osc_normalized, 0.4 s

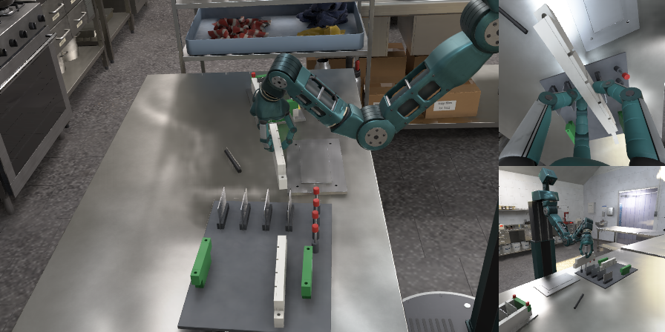R 567 -34 193, -2 1 -100, -62 79 1, 11, tips 0 -7 151, 24 14 152, -6 3 152. Base. Camera 490 1200 953, 9 -83 -55, -100 -7 -6

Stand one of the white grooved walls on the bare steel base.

[-0.137, -0.510, -0.228, -0.003, -0.002, -0.085, 1.00, 0.000, 0.000, 0.000, 0.000, 0.000, 0.000, 0.000, 0.000, 0.000, 0.000, 0.000, 0.000]
